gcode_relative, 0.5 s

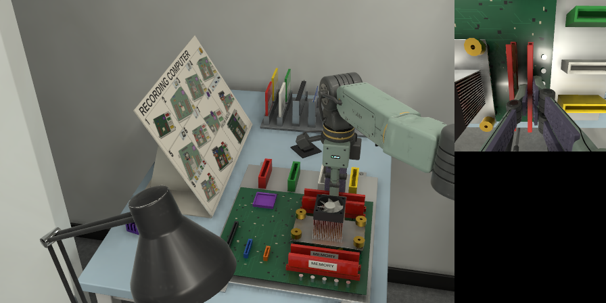R 572 26 61, 1 0 -100, 0 -100 0, 6. Base. Camera 509 1024 809, 24 -81 -54, -97 -25 -5

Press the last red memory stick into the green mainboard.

G91 G1 X0.4 Y-0.6 Z-18.6 A0.0 B0.0 C0.0 S0.0
